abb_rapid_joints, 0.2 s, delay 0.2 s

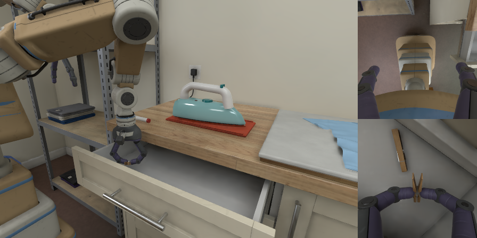R joints -52 127 24 130 -49 -5 33, 271 -380 803, 0 0 -100, -50 87 0, 7, tips 0 -12 129, 0 11 130. L joints 149 -13 -108 91 -52 54 -65, 283 -29 1057, 0 0 -100, 0 -100 0, 126, tips 0 75 146, 0 -74 147. Torso joints 442. Camera -129 -823 1156, 81 50 -31, 53 -85 2
T_ROB_R: MoveAbsJ [-51.8,126.9,23.6,130.5,-49.5,-5.3,33.1], vmax, fine, tool0;
T_ROB_R: g_MoveTo 7.2;
T_ROB_R: Set_thumb [0.0,-12.4,129.4];
T_ROB_R: Set_index [0.0,11.4,129.9];
T_ROB_L: MoveAbsJ [149.4,-13.2,-108.0,90.8,-51.6,54.4,-65.4], vmax, fine, tool0;
T_ROB_L: g_MoveTo 126.1;
T_ROB_L: Set_thumb [0.0,74.6,146.0];
T_ROB_L: Set_index [0.0,-74.1,146.5];
Set_torso [441.9];

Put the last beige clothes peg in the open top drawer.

T_ROB_R: MoveAbsJ [-56.3,127.2,23.6,128.6,-46.8,-8.3,31.6], vmax, fine, tool0;
T_ROB_R: g_MoveTo 0.0;
T_ROB_R: Set_thumb [0.0,-8.4,127.4];
T_ROB_R: Set_index [0.0,2.4,125.9];
